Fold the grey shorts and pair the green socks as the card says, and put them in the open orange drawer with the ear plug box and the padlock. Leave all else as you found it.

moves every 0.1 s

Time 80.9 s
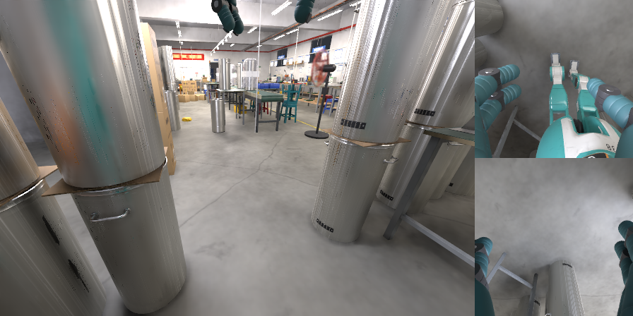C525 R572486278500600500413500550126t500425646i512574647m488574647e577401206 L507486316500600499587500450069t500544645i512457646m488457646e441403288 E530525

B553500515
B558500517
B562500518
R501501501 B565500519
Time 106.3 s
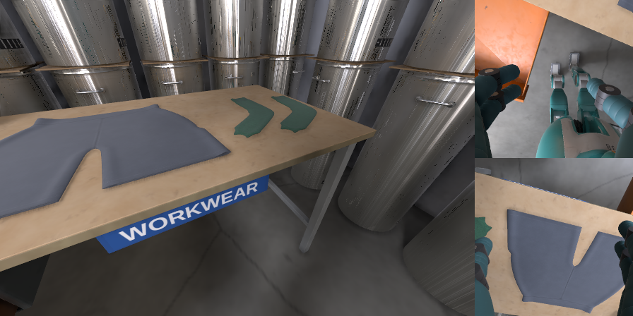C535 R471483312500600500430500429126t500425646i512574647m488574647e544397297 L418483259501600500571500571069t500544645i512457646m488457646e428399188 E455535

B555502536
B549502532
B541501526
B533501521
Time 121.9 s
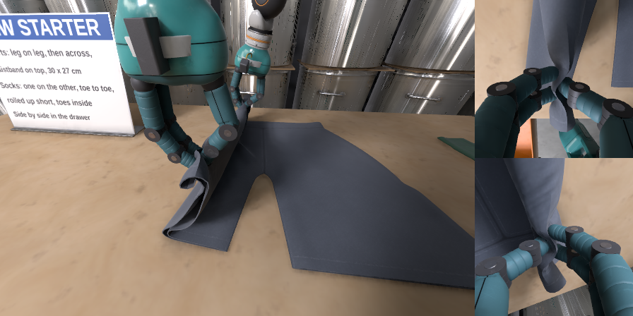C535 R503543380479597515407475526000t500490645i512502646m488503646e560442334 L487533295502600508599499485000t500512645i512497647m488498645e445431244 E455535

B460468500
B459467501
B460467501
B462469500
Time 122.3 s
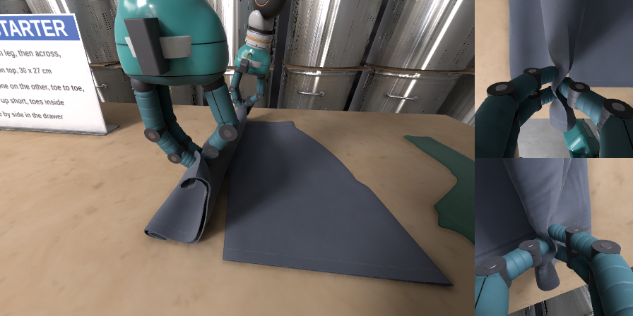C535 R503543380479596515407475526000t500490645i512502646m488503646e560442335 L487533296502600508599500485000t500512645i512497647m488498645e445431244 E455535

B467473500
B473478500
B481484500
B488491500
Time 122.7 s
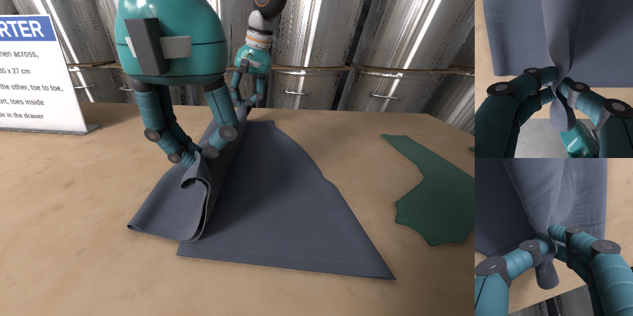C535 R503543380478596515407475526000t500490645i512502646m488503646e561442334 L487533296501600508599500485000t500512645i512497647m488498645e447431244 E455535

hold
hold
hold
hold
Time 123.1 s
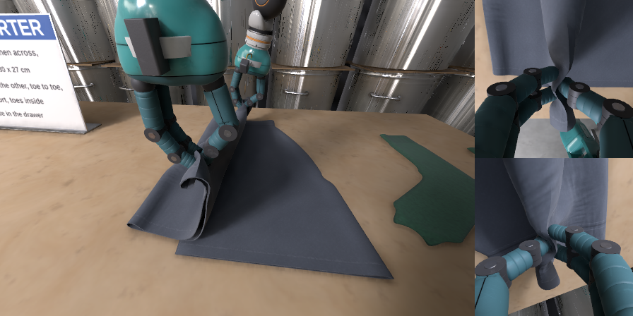C535 R503543380479597515407475526000t500490645i512502646m488503646e563442334 L487533296502600508599499485000t500512645i512497647m488498645e448431244 E455535

hold
hold
hold
hold
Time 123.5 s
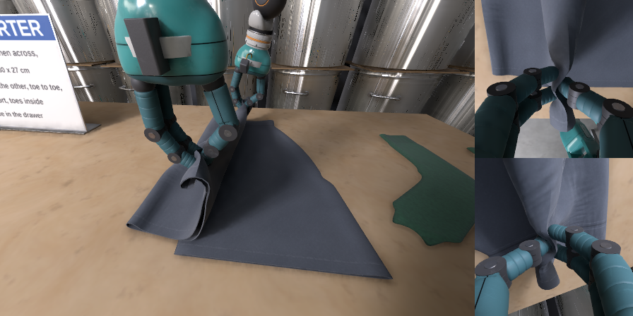C535 R503543380479597515407475526000t500490645i512502646m488503646e563442334 L487533296502600508599500485000t500512645i512497647m488498645e448431244 E455535

hold
hold
R499500500 L499500500
R498500500 L498500500 B499499500
R496500500 L496500500 B497498500
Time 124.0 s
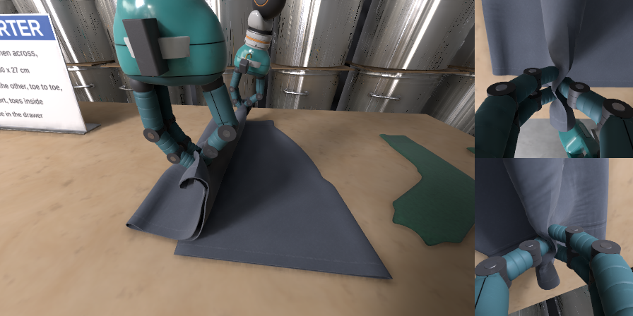C535 R502543380479597515407475526000t500490645i512502646m488503646e562442334 L486533296502600508599499485000t500512645i512497647m488498645e448431244 E455535

R496500501 L495499501 B496497500
R495499501 L495499501 B495496500
R493499501 L494500501 B495496500
R492500501 L492500501 B494495500
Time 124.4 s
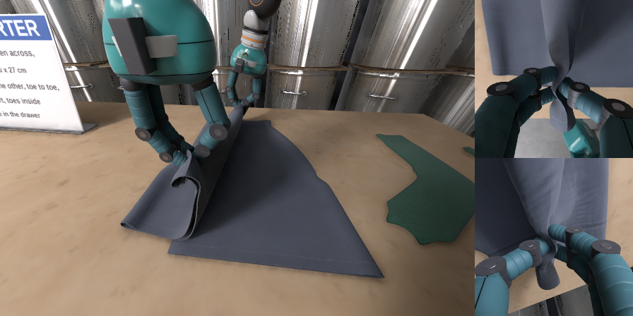C535 R500543381479597515407475526000t500490645i512502646m488503646e560442335 L484533296502600508599499485000t500512645i512497647m488498645e446431243 E455535

R491500501 L490500501 B493494500
R490500501 L490500501 B492494500
R490500501 L490500501 B492493500
R488500501 L488500501 B491493500
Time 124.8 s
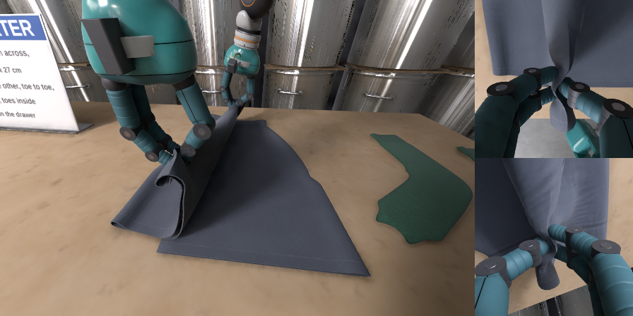C535 R495543381479597515407475526000t500490645i512502646m488503646e556443335 L479533296502600508599499485000t500512645i512497647m488498645e443432242 E455535

R487500502 L487500502 B490492500
R487500502 L486500501 B489492500
R486499502 L486499501 B489491500
R486500501 L485500501 B488491500
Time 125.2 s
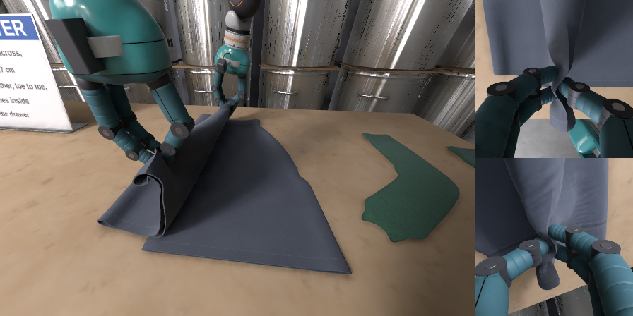C535 R489543382479597515407475526000t500490645i512502646m488503646e551444335 L473533297502600508599499485000t500512645i512497647m488498645e439433241 E455535

R485500502 L484500502 B488490500
R484500502 L484500502 B488490500
R484500502 L484500502 B487490500
R484500502 L483500502 B487490500
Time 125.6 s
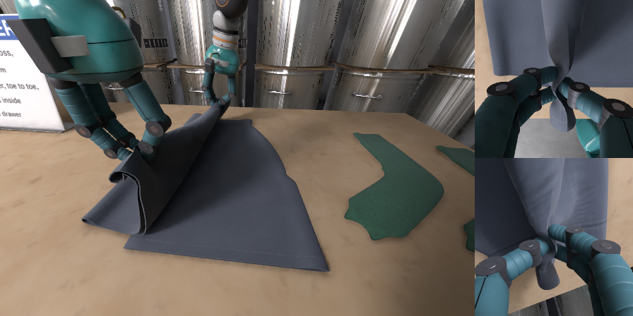C535 R483543383479597515407475526000t500490645i512502646m488503646e546446335 L466533298502600508599499485000t500512645i512497647m488498645e435434239 E455535

R483499502 L483500501 B487490500
R483499502 L483499502 B487489500
R484501502 L483500502 B487489500
R484501502 L484500502 B487490500
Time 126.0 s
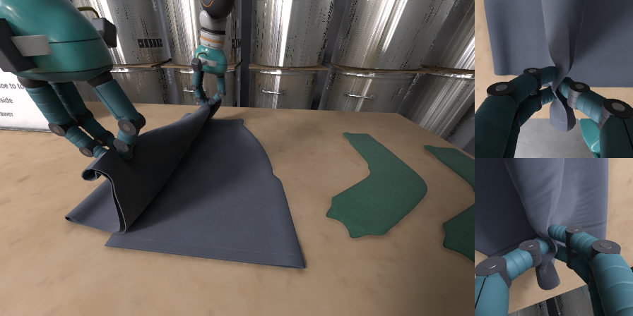C535 R475543383479597515407475526000t500490645i512502646m488503646e539449335 L459533299502600508599499485000t500512645i512497647m488498645e430435237 E455535

R484500503 L484500502 B487490499
R483499502 L483500501 B487490500
R484500502 L484500501e495500497 B488490500
R485500502 L485500502 B488490500
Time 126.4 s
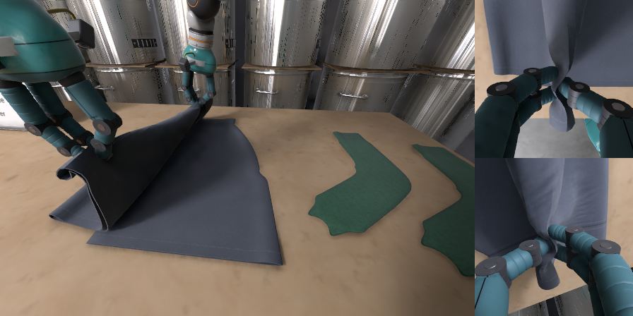C535 R468543384479597515407475526000t500490645i512502646m488503646e533452334 L452533299502600508599499485000t500512645i512497647m488498645e427436235 E455535

R485500502 L485499502 B488491500
R486499502 L485500501 B489491500
R486499502 L486500501 B490492500
R487501502 L487500502 B490492500
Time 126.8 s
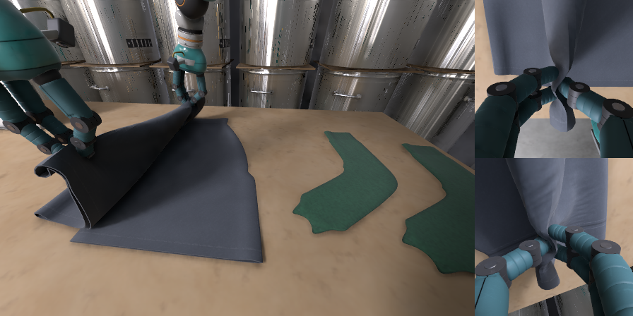C535 R462542385478596515407475526000t500490645i512502646m488503646e527456333 L446533300502600508599499485000t500512645i512497647m488498645e424438234 E455535

R488501502 L487500502 B490492500
R489499501 L489500501 B491493500
R490499501 L491500500 B492494500
R491501501 L490500500 B493494500
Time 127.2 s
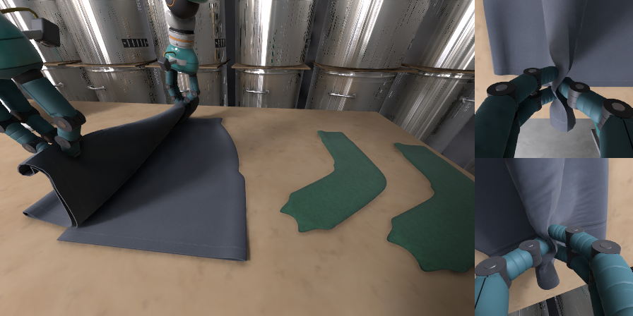C535 R457542386478596515407475526000t500490645i512502646m488503646e522459332 L441533301502600508599499485000t500512645i512497647m488498645e422439233 E455535

R492501501 L491500501 B494495500
R494500502 L493500501 B495496500
R494499501 L494500500 B495496500
R495499500 L495500500 B496497500
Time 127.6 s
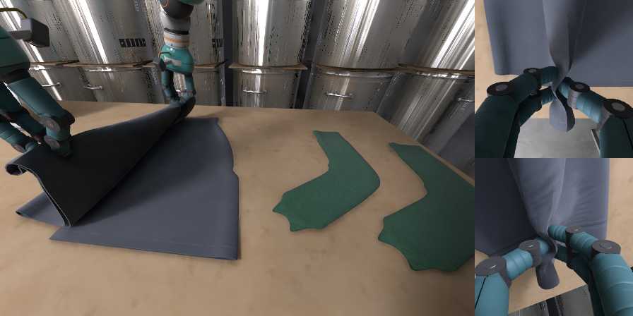C535 R454543386479596515407475526000t500490645i512502646m488503646e520461330 L437533301502600508599499485000t500512645i512497647m488498645e421440232 E455535

R497500500 L497500501 B497498500
R498501501 L498500501
hold
R499500500
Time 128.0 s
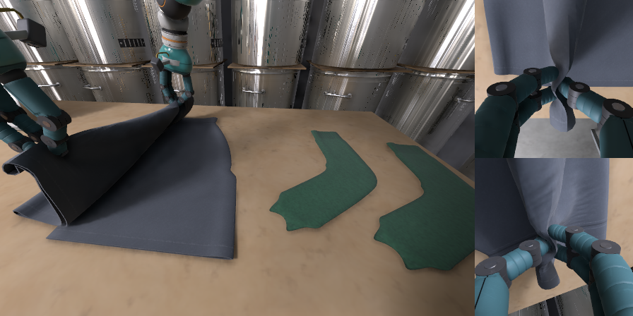C535 R453543386479596515407475526000t500490645i512502646m488503646e518463330 L436533301502600508599499485000t500512645i512497647m488498645e421440232 E455535

hold
hold
hold
R500500500
E505501
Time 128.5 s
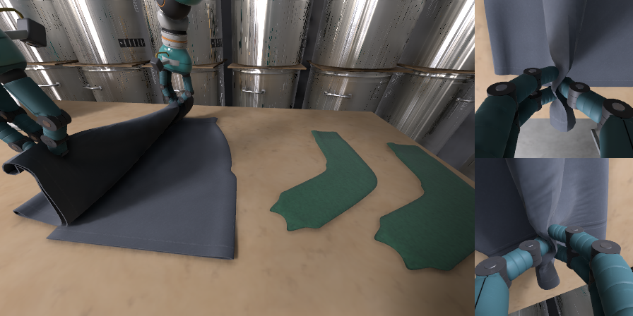C535 R453543386479596515407475526000t500490645i512502646m488503646e518462330 L437533301502600508599499485000t500512645i512497647m488498645e421440232 E455535

E526503
E557506
E586509
E598510
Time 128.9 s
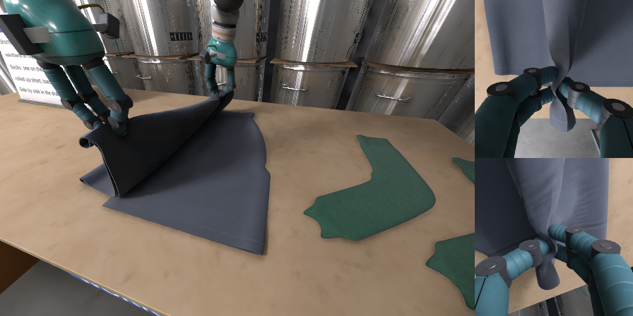C537 R493542393483596520416475548000t500490645i512502646m488503646e543462322 L456532315504600507592499461000t500512645i512497647m488498645e424440252 E469536

E590509
E562506
hold
hold
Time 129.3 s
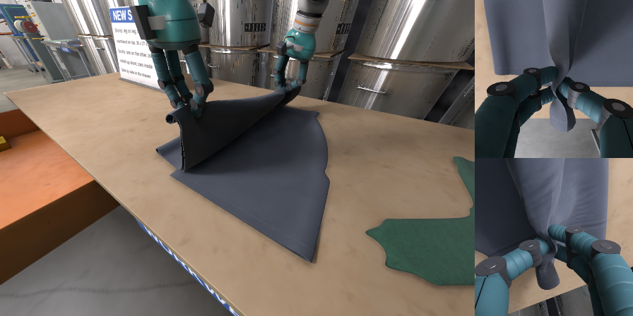C538 R536542389489596524432475569000t500490645i512502646m488503646e565461308 L480532323506600506579499438000t500512645i512497647m488498645e432439271 E485538

hold
hold
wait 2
R501500499500498500500 L503501497
R502501498501497501500 L508502494501499500500
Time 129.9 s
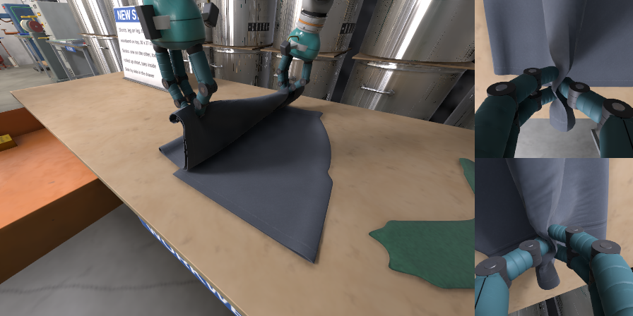C538 R537542389489596524431475568000t500490645i512502646m488503646e566461307 L481532323506600506578499438000t500512645i512497647m488498645e433439271 E485538

R504502498502495501500 L512503491
R505502497502494501500 L514503488501499500500
R505503497502494501500 L515504488502498499500
R504503497502493501500 L516504488
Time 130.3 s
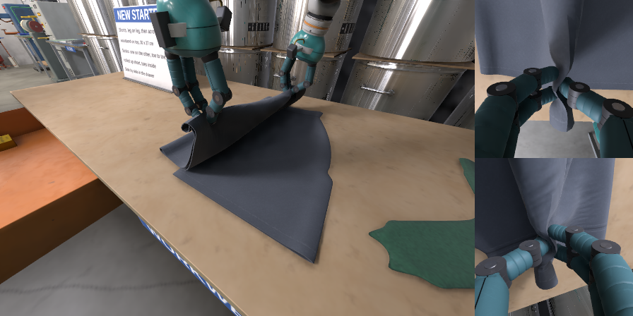C538 R539543388485596526426472562000t500490645i512502646m488503646e571460307 L487534319506599508580500440000t500512645i512497647m488498645e435437271 E485538

R504503497502493501500 L516504487501499500500
R504503497502493502500 L516504488502498500500
R505504497502493502500 L515504488
R505504497502493501500 L515506488501499499500
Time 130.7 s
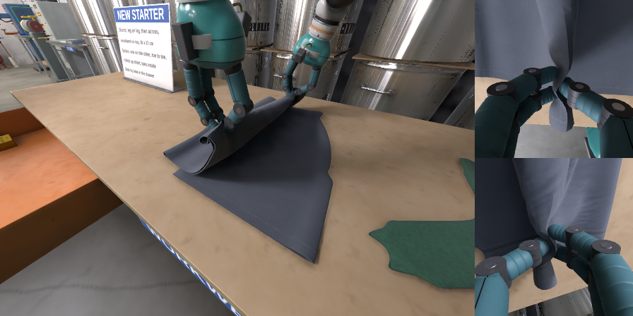C538 R540544386480594526421469553000t500490645i512502646m488503646e576460306 L494536313506599511581501441000t500512645i512497647m488498645e441435271 E485538

R505504497502494501500 L514507489502498499500
R504505497501495501500 L514508489
R505506497501495501500 L514509489502499500500
R504505497502495501500 L513511490502499500500e519497499
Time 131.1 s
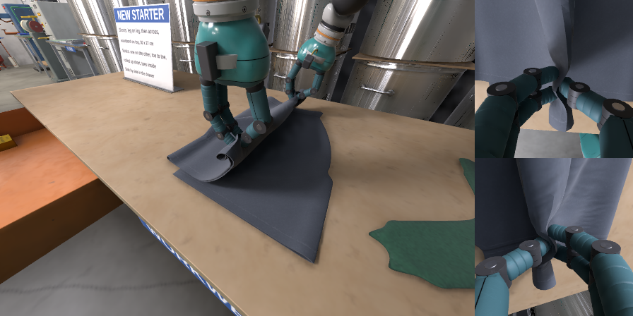C538 R542547385477594527417467545000t500490645i512502646m488503646e580461305 L500539308506599513582503443000t500511645i512497647m488498645e447434271 E485538

R504505497502495501500 L512511490502498500500
R504506498502495501500 L513512490
R504508497502495501500 L513513491501499499500
R504507497502495501500 L512513491502498499500
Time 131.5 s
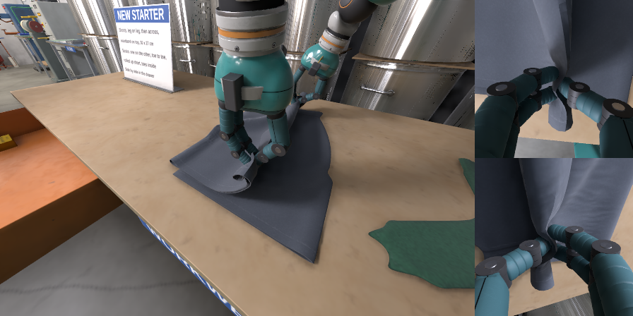C538 R544549384473592528415464537000t500490645i512502646m488503646e584463305 L505545304506599516584503445000t500511645i512497647m488498645e455434271 E485538

R505506498502495501500 L512512491502498500500
R505506498502495501500 L512513491
R504507497502495500500 L513513491501499500500
R504507497501495500500 L512512491502498500500
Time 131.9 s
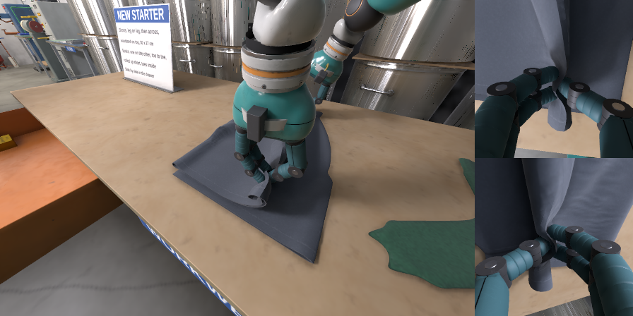C538 R546552383470591528412462530000t500490645i512502646m488503646e587465304 L510550301506598518585505447000t500511645i512497647m488498645e463436270 E485538

R503505498501496501500 L509509492
R503503499501497501500 L506507494501499499500
L503504497
R500500500 L501501499500500500500
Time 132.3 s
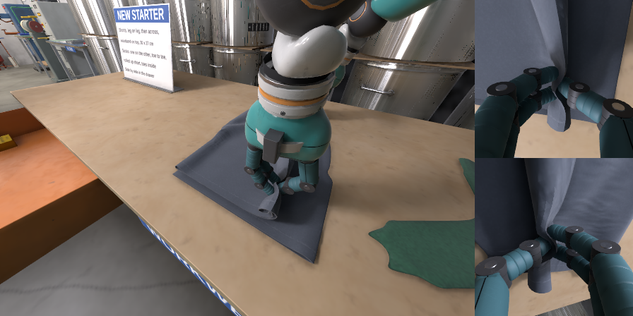C538 R547554382468591528411461525000t500490645i512502646m488503646e588466303 L513554298506598520586505449000t500511645i512497647m488498645e469436269 E485538

hold
hold
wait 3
R500501500501500501500 L500501499500500502500
R501501499502500503500 L501502498501500505500
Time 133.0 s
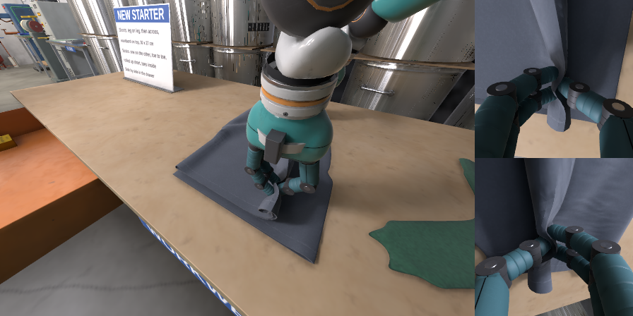C538 R547554382467590528412460525000t500490645i512502646m488503646e589466303 L513554298504598520586507449000t500511645i512497647m488498645e469437269 E485538

R502502498502500504500 L503502497501499507500
R502501498502500505500 L503502496501499509500
R502502498502499505500 L503503496502499510500
R502502498503499505500 L503504497502499510500
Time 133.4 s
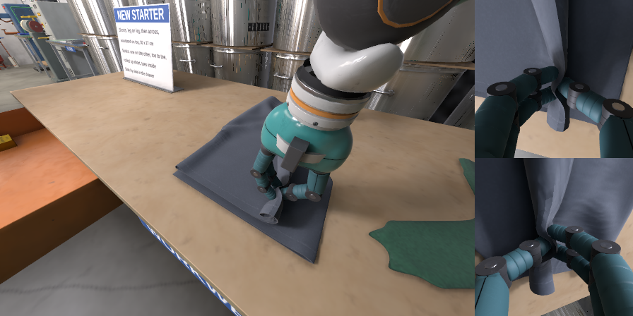C538 R547555381461587531415453523000t500490645i512502646m488503646e593468301 L514555297490597523585520451000t500511645i512497647m488498646e477438267 E485538

R502502498503500505500 L503504496502499510500
R502501498503500505500 L502504496501499510500
R502501499502499504500 L502503497501499508500
R501500500501500503500 L501502498501499505500
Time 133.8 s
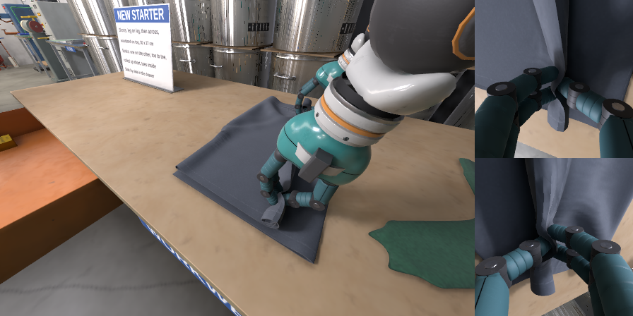C538 R548555380455583533418447521000t500490645i512502646m488503646e598471299 L515556296477594524582532452000t500511645i512497647m488498646e485442265 E485538

R500500500501500502500
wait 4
Rt500523487i500483490m500483490 Lt500476486i500520488m500515490
Rt500508494i500499496m500498496 Lt500491494i500503495m500500497
Rt500490500i500517500m500517500 Lt500509500i500484499m500483501
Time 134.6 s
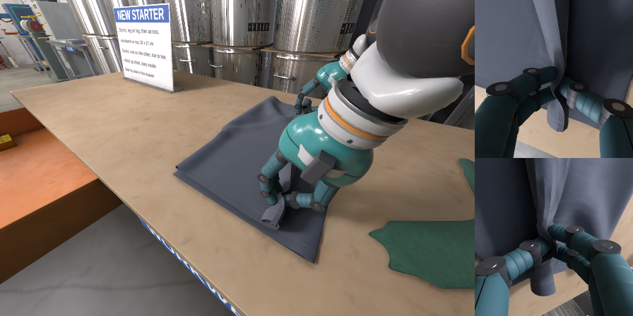C538 R548555380454582534419445521000t500490644i512503646m488503646e599471299 L515557296476594524582533453000t500511644i512496647m488497645e486443265 E485538

Rt500483501i500522501m500522501 Lt500516501i500479500m500477501
Rt500480502i500524501m500523501 Lt500519502i500478500m500477501
Rt500489502i500513501m500512501 Lt500511502i500487501m500488501
Rt500497500i500505500 Lt500503500i500495500
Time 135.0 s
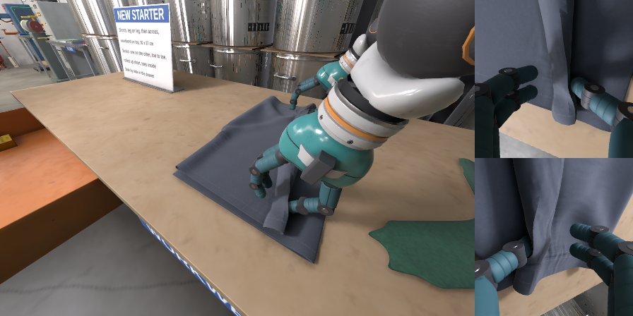C538 R548555380454582534419445521036t500472645i512526646m488526646e599471299 L515557296476594524582533453036t500528645i512474646m488474646e486443265 E485538

hold
Rt500501500i500499500 Lt500499500i500501500m500501500
hold
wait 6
R501501499499500498500 L502500498499500499500
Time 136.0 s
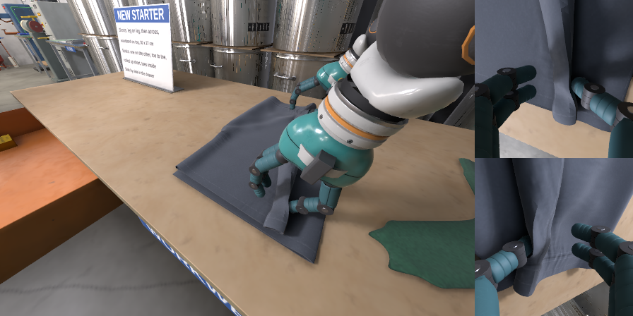C538 R548555380454582534419446521036t500473646i512526647m488527647e599471299 L515556296477594524582533453036t500527646i512474646m488474647e486443265 E485538

R502501499498500496500 L505500497498500497500
R503501499497500494500 L507501496497501495500
R504500499496500493500 L508501495496501494500
R504501498495501492500 L508501494496500493500
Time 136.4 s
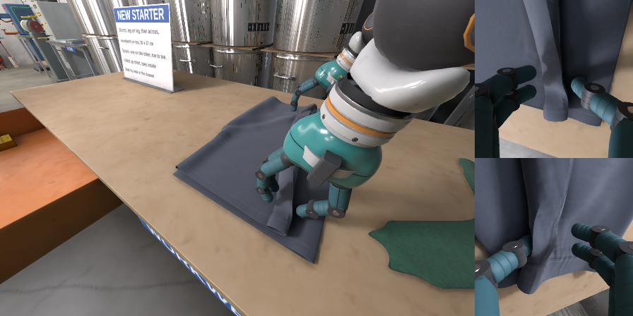C538 R550556380462588530414455524036t500473646i512526647m488527647e596469300 L518557294484597520584524451036t500527646i512474646m488474647e483443266 E485538

R505501498495501492500 L508500493496500494500
R504501498496500492500 L509500494496500495500
R505501498496500492500 L509500494496500495500
R505501498496501492500 L509500494496500495500
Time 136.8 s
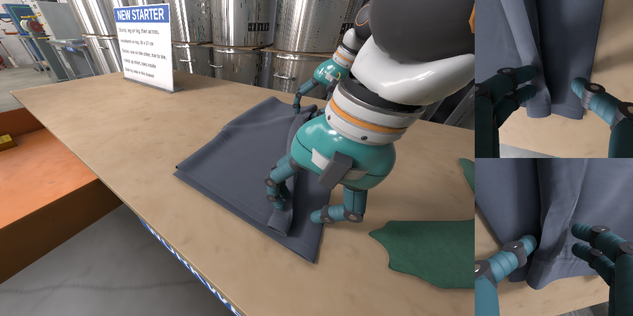C538 R552556379473593524410467527036t500473646i512526647m488527647e591466302 L522557291492599514585514449036t500527646i512474646m488474647e479444268 E485538

R505500498496501492500 L509500493496500495500
R507500498495500492500 L509500493496501496500
R509501497495500493500 L509500494497501496500
R510501496496500493500 L508500494497500496500
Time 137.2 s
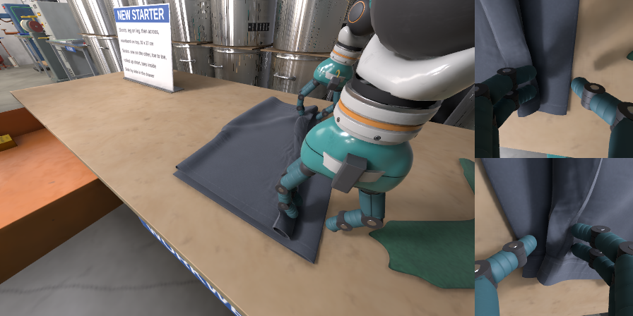C538 R556557377484597518407479529036t500473646i512526647m488527647e586464304 L526557288499600509585506448036t500527646i512474646m488474647e477445269 E485538

R510501496496500493500 L508499493497500496500
R510500496496500493500 L509497493
R511500496496501493500 L509497494499500498500
R511499497496501494500m500499500 L508496494e505495497
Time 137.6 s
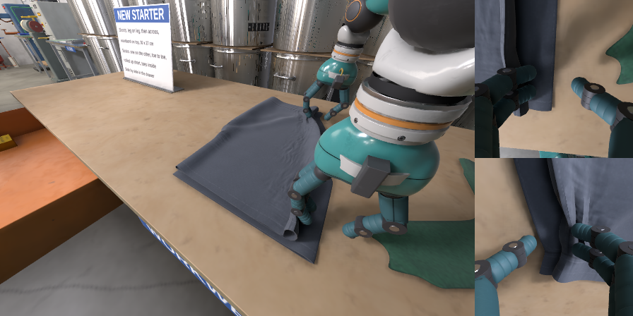C538 R561557375494599512405491531036t500473646i512526647m488527647e584464305 L530556285502600506586501448036t500527646i512474646m488474647e477445269 E485538

R510500496497500495500 L507495495499500498500
R510498495 L505493496
R511496495 L504491498
R511496495499500500500 L502490499
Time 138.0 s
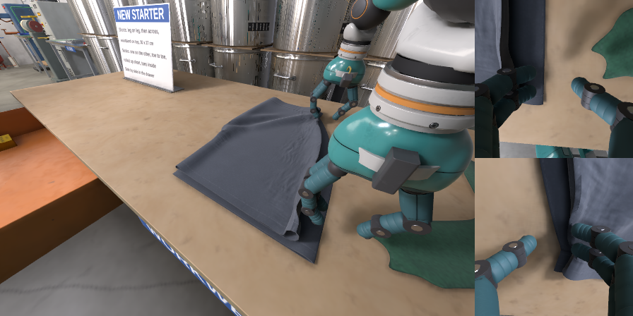C538 R565556373498599510405494531036t500473646i512526647m488526647e585462304 L532552283504600506586500448036t500527646i512474646m488474647e477443269 E485538

R510496495 L501489500
R506494497 L500488500
R505492498 L499488500
R502491497 L499488500
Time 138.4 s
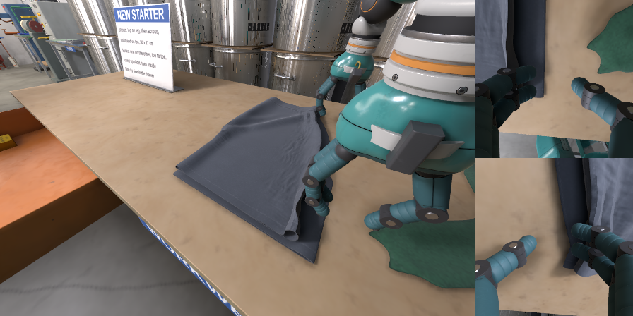C538 R568553372498600510405495531036t500473646i512526647m488526647e588459303 L532547283504600506586500448036t500527646i512474646m488474647e476439268 E485538

R501489498 L500489500
R499488499 L501492500
R499488499 L500494500
R499488499
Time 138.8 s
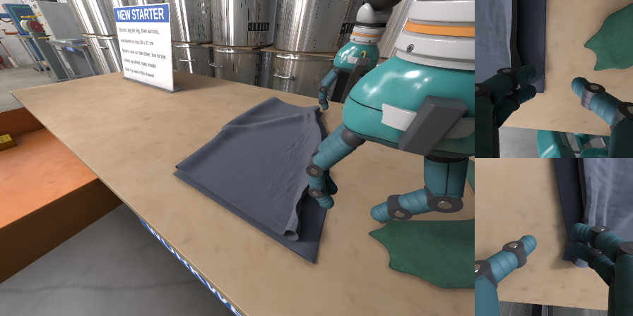C538 R568547371497599510405495531036t500473646i512526647m488526647e590455302 L532544283504600506586500448036t500527646i512474646m488474647e475437268 E485538

R499488498
R499491498
R499494500
R500497500
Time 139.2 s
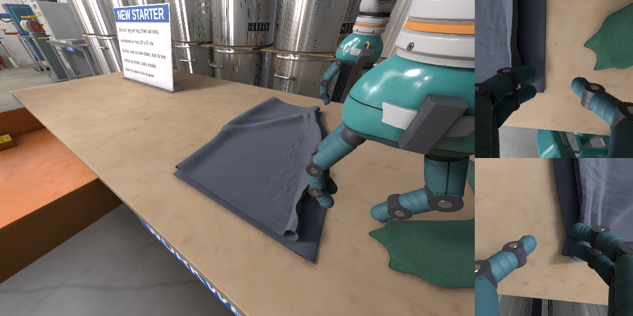C538 R568544371498600510405495531036t500473646i512526647m488526647e590453301 L532544283504600505586500448036t500527646i512474646m488474647e475437268 E485538

R500499500
hold
hold
R496497498499496500500t500492500i500508500m500508500 L495496504499496500500t500508500i500492500m500492500
R492493496498492499500t500487500i500513500m500513500 L488492508499491501500t500513500i500487500m500487500
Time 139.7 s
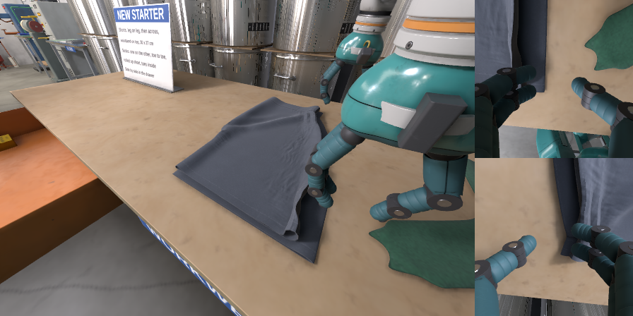C538 R567543370497600509404495529038t500472646i512527647m488527647e590452301 L531543284504600505587499450039t500529646i512473646m488472647e474437268 E485538

R489490494497489499500 L482488512498487501500
R486488493497486498500 L478486514497484501500
R485487492496484498500 L476487515497483501500
R484488492496484498500 L476488514497483502500
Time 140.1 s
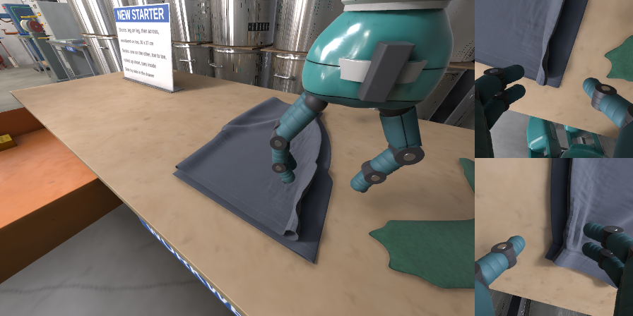C538 R561538367499600504400498509060t500461646i512538647m488538647e588450301 L522538290501600502596499471061t500540646i512462646m488461647e466433269 E485538

R484491492497485499500 L478491512497483501500
R483493491498484499500 L480495511499482500500
R482497490499484499500 L480499510500482500500e491492498
R481499490499484500500 L481500508500483500500
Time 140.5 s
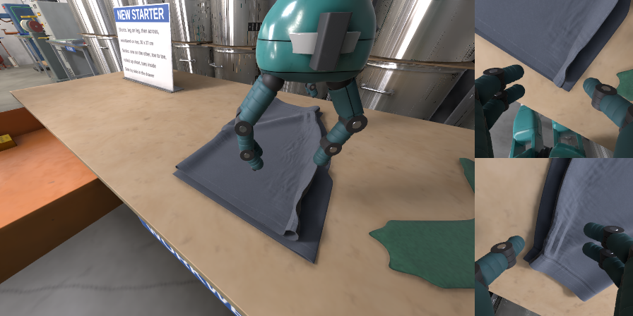C538 R554535363500600500401500485061t500460646i512538647m488538647e586447302 L513535294500600500600500498061t500540646i512461646m488461647e460430269 E485538

R481500491500484500500 L481500508500482500500
R480501491500484500500 L480501508500482500500
R480501490500484501500e493495501 L480501509500483500500
R481501490500484500500 L481501509500483500500
